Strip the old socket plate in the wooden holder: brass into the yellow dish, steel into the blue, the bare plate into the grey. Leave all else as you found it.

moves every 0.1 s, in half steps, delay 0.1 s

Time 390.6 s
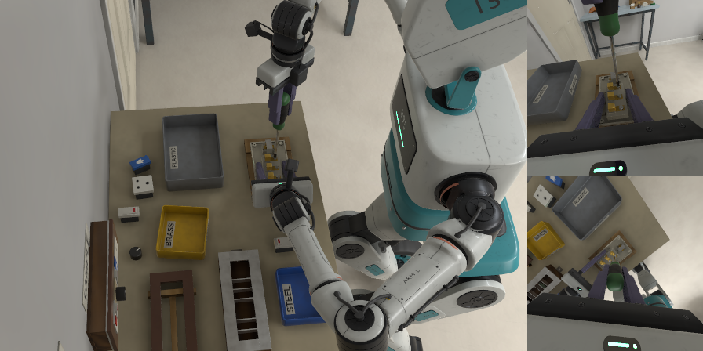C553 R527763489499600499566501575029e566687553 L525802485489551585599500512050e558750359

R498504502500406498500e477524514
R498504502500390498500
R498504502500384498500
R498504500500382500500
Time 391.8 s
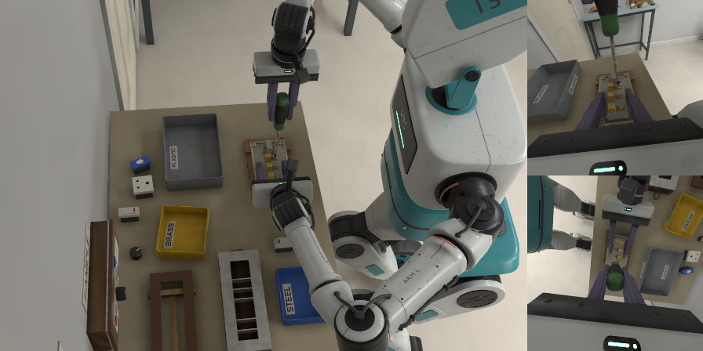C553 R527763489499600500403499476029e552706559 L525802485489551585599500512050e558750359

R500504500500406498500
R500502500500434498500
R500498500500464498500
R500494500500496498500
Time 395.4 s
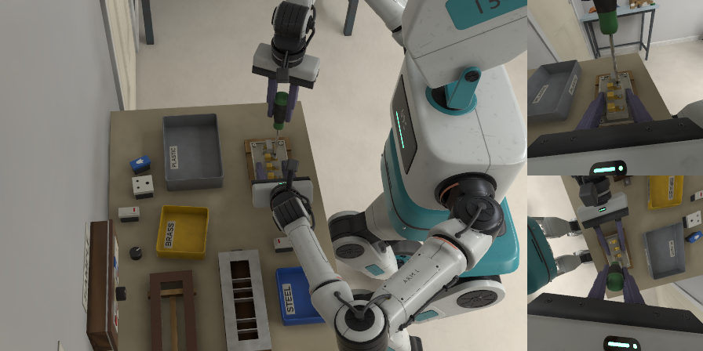C553 R527762489499600500402499520029e554702559 L525802485489551585599500512050e558750359

R498508500500382498500e480534504
R498508502500386496500e482532502
R498508500500406498500e486526503
R500506500500432498500e490518501
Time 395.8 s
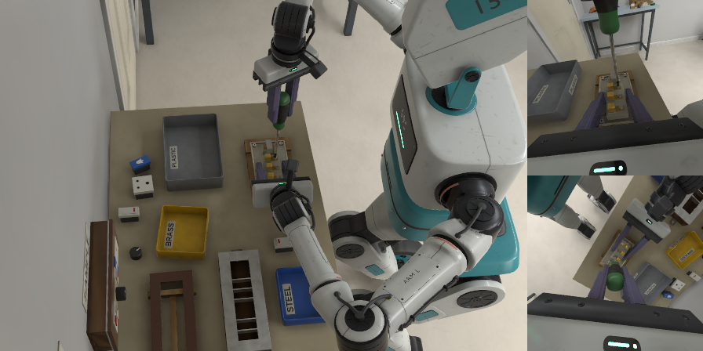C553 R527762489499600500421499439029e550708559 L525802485489551585599500512050e558750359

R500502500500462498500
R500498502500496498500
R500496502500548498500
R498498500500594500500
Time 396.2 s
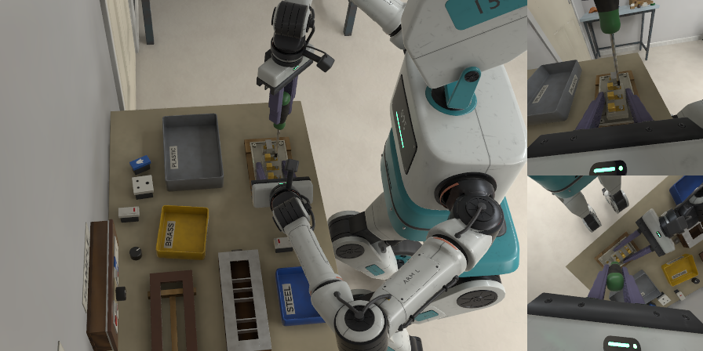C553 R527762489500600500431500428029e549710559 L525802485489551585599500512050e558750359

R498500500500612500500e518470500
R498500500498614500500
R498500500498616500500
R500500500500616500500
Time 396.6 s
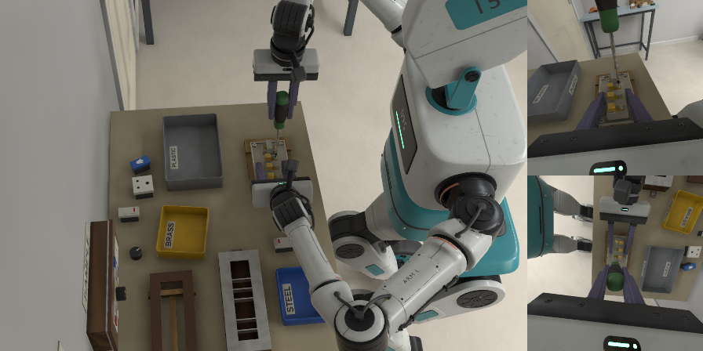C553 R527762489500600500400500504029e552705559 L525802485489551585599500512050e558750359

R498500500500616500500e523466494
R498500500500616500500
R500500502500616500500
R500500500500616500500
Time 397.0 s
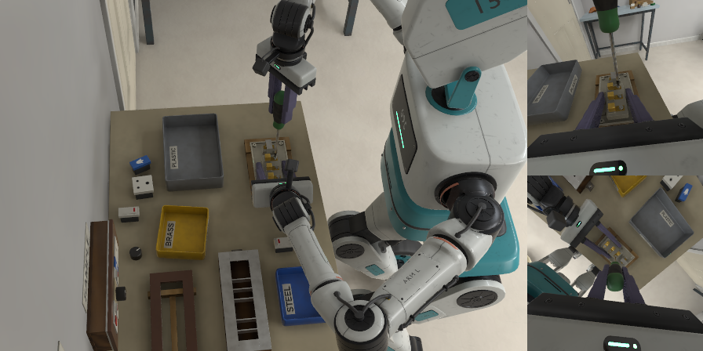C553 R527762489500600500441500581029e557698558 L525802485489551585599500512050e558750359

R498500500500616500500e527466486
R498500500500616500500
R500500500500616500500
R500500500500608500500
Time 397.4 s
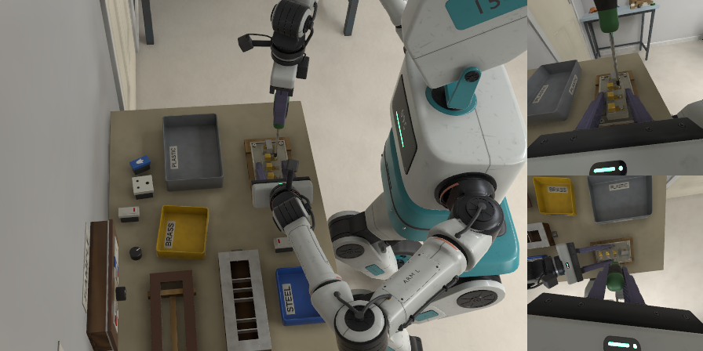C553 R527762489500600500526501597029e562691555 L525802485489551585599500512050e558750359

R498500500500566500500
R498500500500522500500
hold
hold
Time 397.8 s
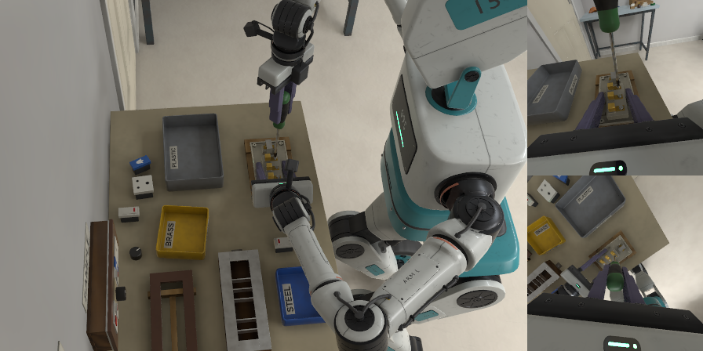C553 R527762489500600500563501578029e566688553 L525802485489551585599500512050e558750359

R498506502500512500500
R498510502500516500500
R500508500500484500500e498500498
R500504500500446500500
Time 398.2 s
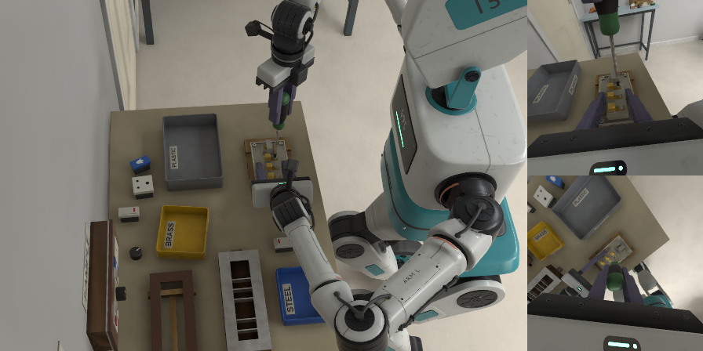C553 R527763489499600500566501575029e566688553 L525802485489551585599500512050e558750359

R498504500500418498500
R498504502500404498500
R498504502500400498500
R500504502500398500500e479528512
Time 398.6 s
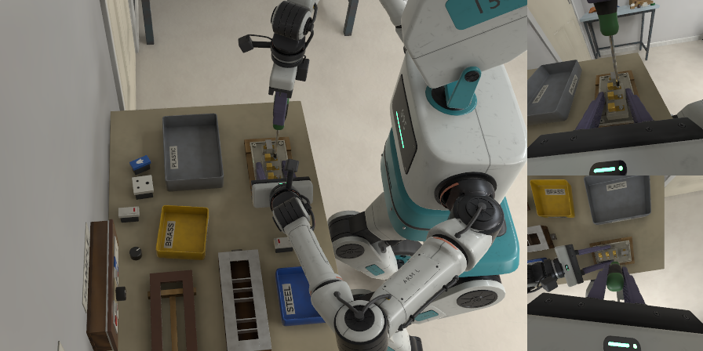C553 R527763489499600500509500600029e562692555 L525802485489551585599500512050e558750359

R500504502500396500500
R498504502500396498500
R498504500500398498500e477528506
R498504500500398498500
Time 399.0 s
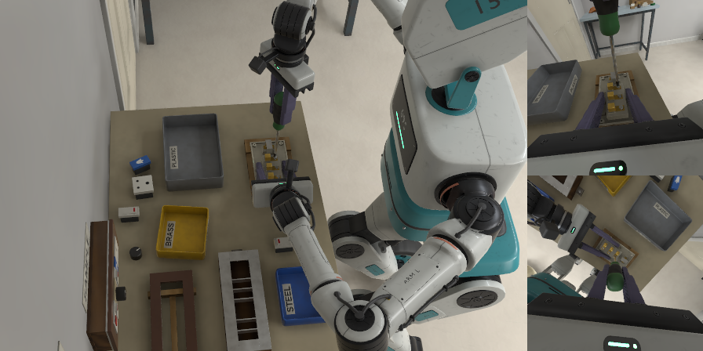C553 R527763489499600500436499577029e557698558 L525802485489551585599500512050e558750359

R498504500500398498500
R498504502498398498500e483528507
R500504502498398498500
R500504500500400498500
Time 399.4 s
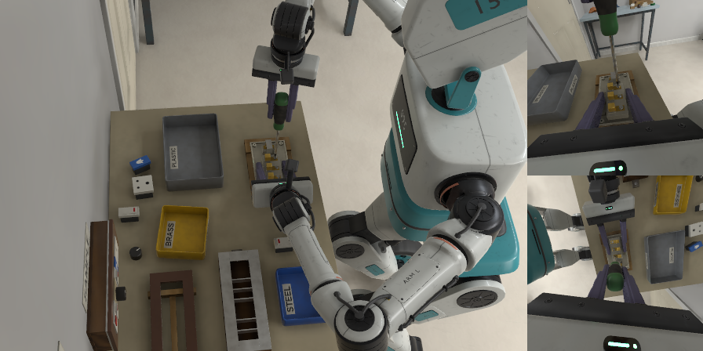C553 R527763489499600500401499510029e553703559 L525802485489551585599500512050e558750359

R500504500500418498500
R498504500500442498500
R500504502500468498500
hold
